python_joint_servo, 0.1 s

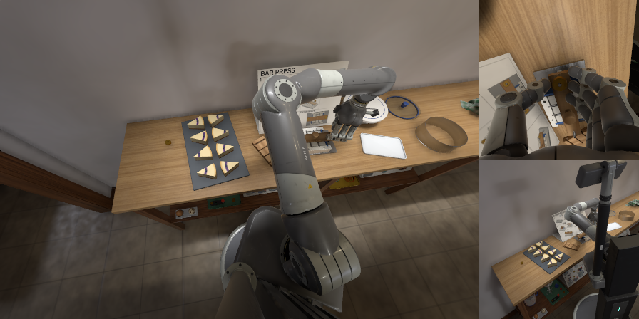R joints -41 69 -81 96 41 95 91, 630 -73 85, 0 0 -100, -99 -16 0, 33, tips 0 -29 176, 30 25 177, 0 27 178, -30 24 177. Torso joints 785. Base. Camera 1 179 756, 44 16 -88, 34 -94 0
arm.servo_j([-0.716, 1.207, -1.409, 1.682, 0.723, 1.653, 1.585])
arm.gripper.move(0.033)
arm.move_thumb(0.000, -0.029, 0.176)
arm.move_index(0.030, 0.025, 0.177)
arm.move_middle(0.000, 0.027, 0.178)
arm.move_ring(-0.030, 0.024, 0.177)
torso.move(0.785)
base.move(0.000, 0.000, 0.000)

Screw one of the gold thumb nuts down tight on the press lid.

arm.servo_j([-0.691, 1.098, -1.304, 1.684, 0.664, 1.525, 1.181])
arm.move_thumb(0.000, -0.029, 0.175)
arm.move_index(0.030, 0.027, 0.178)
arm.move_ring(-0.030, 0.026, 0.177)
